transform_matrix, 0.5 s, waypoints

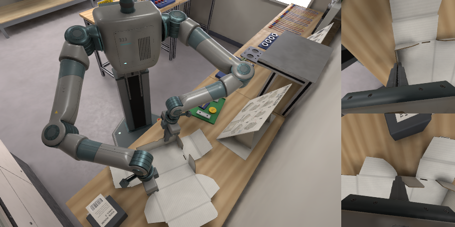R 703 -144 72, 12 7 -99, -99 -2 -12, 0. L 478 21 61, 1 -14 -99, 100 1 1, 3. Base. Camera 943 -199 954, -54 28 -79, 40 91 4
right matrix: 0.026 -0.992 0.121 0.703 -0.998 -0.018 0.067 -0.144 -0.064 -0.123 -0.990 0.072; gripper: 0.000
left matrix: -0.005 1.000 0.011 0.478 0.990 0.006 -0.143 0.021 -0.144 0.011 -0.990 0.061; gripper: 0.003
base: 0.000 0.000 0.000

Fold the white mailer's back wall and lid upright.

right matrix: 0.027 -0.966 0.258 0.634 -0.997 -0.009 0.071 -0.144 -0.066 -0.260 -0.963 0.097; gripper: 0.001
left matrix: -0.011 1.000 0.002 0.478 0.990 0.011 -0.138 0.021 -0.138 0.001 -0.990 0.050; gripper: 0.000
